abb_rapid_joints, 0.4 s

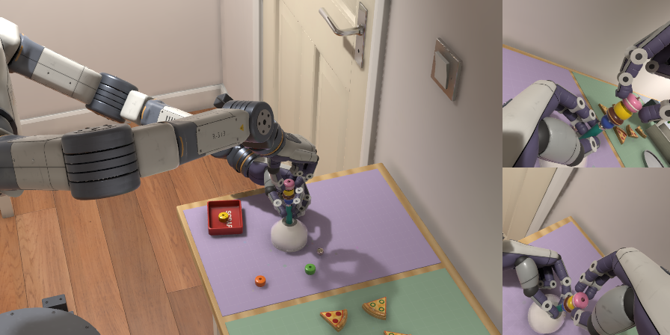R joints -45 131 37 103 96 -35 30, 598 -268 954, 0 0 -100, 95 30 0, 18, tips 15 29 124, 24 62 126, 6 62 125, -10 43 56, -22 42 51. L joints 51 -2 -62 64 80 -17 45, 602 -263 876, -20 -96 -21, -98 20 0, 6, tips 15 -35 125, 25 -55 126, 5 -57 125, -10 -43 56, -22 -42 51. Torso joints 601. Camera 179 -1392 1973, 23 74 -63, 95 -30 -1
T_ROB_R: MoveAbsJ [-45.3,130.6,36.5,102.6,96.1,-35.2,29.8], vmax, fine, tool0;
T_ROB_R: g_MoveTo 17.9;
T_ROB_R: Set_thumb [15.3,29.0,124.4];
T_ROB_R: Set_index [24.3,62.1,125.5];
T_ROB_R: Set_middle [6.4,61.6,125.2];
T_ROB_R: Set_ring [-9.8,42.6,55.8];
T_ROB_R: Set_little [-22.1,42.2,50.7];
T_ROB_L: MoveAbsJ [50.8,-1.5,-61.8,64.4,79.5,-16.8,45.0], vmax, fine, tool0;
T_ROB_L: g_MoveTo 6.2;
T_ROB_L: Set_thumb [14.7,-34.8,124.6];
T_ROB_L: Set_index [25.2,-55.3,125.8];
T_ROB_L: Set_middle [5.4,-56.8,124.8];
T_ROB_L: Set_ring [-10.4,-43.1,55.7];
T_ROB_L: Set_little [-21.9,-41.6,50.9];
Set_torso [600.7];

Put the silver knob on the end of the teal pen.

T_ROB_R: MoveAbsJ [-44.2,130.3,38.3,100.1,100.3,-38.2,25.4], vmax, fine, tool0;
T_ROB_R: g_MoveTo 30.2;
T_ROB_R: Set_thumb [15.0,24.6,124.4];
T_ROB_R: Set_index [24.3,69.6,125.6];
T_ROB_R: Set_middle [6.4,69.0,125.2];
T_ROB_R: Set_ring [-9.7,40.2,61.8];
T_ROB_R: Set_little [-21.1,39.4,56.9];
T_ROB_L: MoveAbsJ [50.8,-1.6,-61.8,64.3,79.7,-16.7,44.8], vmax, fine, tool0;
T_ROB_L: g_MoveTo 0.0;
T_ROB_L: Set_thumb [15.8,-52.0,118.6];
T_ROB_L: Set_index [22.5,-45.7,122.1];
T_ROB_L: Set_middle [5.2,-49.9,121.4];
T_ROB_L: Set_ring [-10.6,-43.4,55.5];
T_ROB_L: Set_little [-21.5,-41.6,50.9];
